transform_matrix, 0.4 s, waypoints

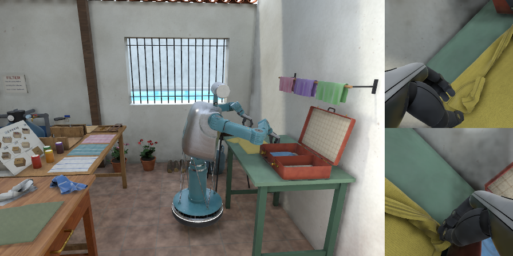R 597 -146 43, 0 0 -100, 100 3 0, 0, tips 13 41 125, 21 46 124, 2 48 125. L 457 146 122, 0 0 -100, -100 -3 0, 30, tips 15 -24 124, 21 -69 125, 4 -70 125. Base. Camera -124 -1820 682, 4 96 -27, 100 -4 0
right matrix: -0.033 0.999 0.004 0.597 0.999 0.033 0.001 -0.146 0.001 0.004 -1.000 0.043; gripper: 0.000; thumb: 0.013 0.041 0.125; index: 0.021 0.046 0.124; middle: 0.002 0.048 0.125
left matrix: 0.035 -0.999 0.002 0.457 -0.999 -0.035 0.001 0.146 -0.001 -0.002 -1.000 0.122; gripper: 0.030; thumb: 0.015 -0.024 0.124; index: 0.021 -0.069 0.125; middle: 0.004 -0.070 0.125
base: 0.000 0.000 0.000

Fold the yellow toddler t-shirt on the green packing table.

right matrix: -0.033 0.999 0.002 0.583 0.999 0.033 0.001 -0.147 0.001 0.002 -1.000 0.040; thumb: 0.019 0.070 0.111; index: 0.018 0.029 0.115; middle: 0.005 0.038 0.120
